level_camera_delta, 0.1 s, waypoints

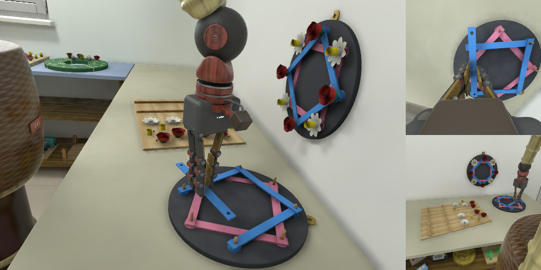R 30 301 423, 0 100 1, 83 0 56, 17. Base. Camera 1161, 4 42 90, 100 -10 0

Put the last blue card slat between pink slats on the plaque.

R512511469499500500495 B500500500
